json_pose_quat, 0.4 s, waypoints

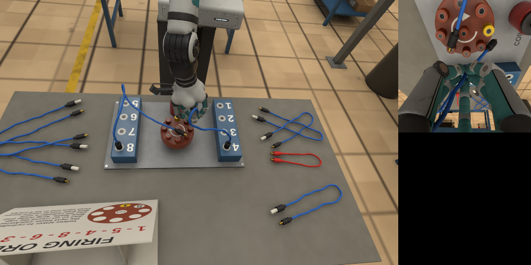R 556 45 965, 5 19 -98, -57 81 13, 11, tips 0 -13 147, 13 -4 147, 8 11 147, -8 11 146, -13 -5 147. Base. Camera 988 10 1537, -54 9 -84, -2 99 12
{"arm": {"position": [0.556, 0.045, 0.965], "rotation": [0.054, -0.296, 0.950, 0.086], "gripper": 0.011, "thumb": [0.000, -0.013, 0.147], "index": [0.013, -0.004, 0.147], "middle": [0.008, 0.011, 0.147], "ring": [-0.008, 0.011, 0.146], "little": [-0.013, -0.005, 0.147]}, "base": [0.000, 0.000, 0.000]}

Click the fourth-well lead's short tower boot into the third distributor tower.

{"arm": {"position": [0.556, 0.045, 0.948], "rotation": [0.059, -0.296, 0.950, 0.081], "thumb": [0.000, -0.014, 0.146], "middle": [0.009, 0.011, 0.145], "little": [-0.012, -0.004, 0.147]}}
